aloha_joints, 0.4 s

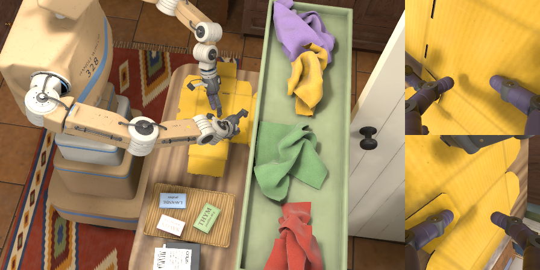R joints 78 8 -102 43 -28 18 73, 600 -36 45, 35 62 -71, 35 62 71, 44, tips 0 -31 146, 0 30 147. L joints 65 7 -64 62 -64 -24 63, 502 11 31, 24 -43 -87, -42 76 -49, 43, tips 0 29 145, 0 -30 147. Torso joints 468. Base. Camera 581 -974 1646, -6 48 -88, 99 15 1
[1.131, 0.126, -1.115, 1.084, -1.119, -0.427, 1.108, 0.34, 0.000, 0.029, 0.145, 0.000, -0.030, 0.147, 1.362, 0.143, -1.782, 0.743, -0.488, 0.312, 1.267, 0.35, 0.000, -0.031, 0.146, 0.000, 0.030, 0.147, 0.468, 0.000, 0.000, 0.000]

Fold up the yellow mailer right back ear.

[1.109, 0.133, -1.123, 1.082, -1.085, -0.421, 1.083, 0.47, 0.000, 0.045, 0.148, 0.000, -0.030, 0.147, 1.424, 0.257, -1.743, 0.895, -0.548, 0.282, 1.275, 0.36, 0.000, -0.032, 0.146, 0.000, 0.030, 0.147, 0.467, 0.000, 0.000, 0.000]
